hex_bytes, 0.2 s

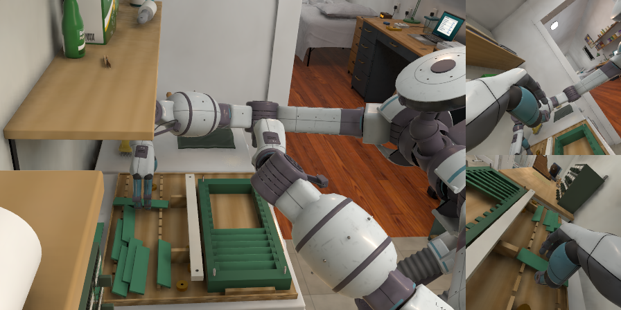R -201 779 1128, 0 100 -3, -1 -3 -100, 46, tips 22 25 153, 34 91 154, 9 92 154. L 111 522 989, -9 69 72, 9 73 -68, 16, tips 21 -40 153, 30 -76 155, 6 -76 155. Base. Camera 825, 3 48 88, 100 -7 0

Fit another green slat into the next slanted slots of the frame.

8017FE8488008008009D7800800800800800800800800800800800800800800800DD4800800800800800800800800800800800800
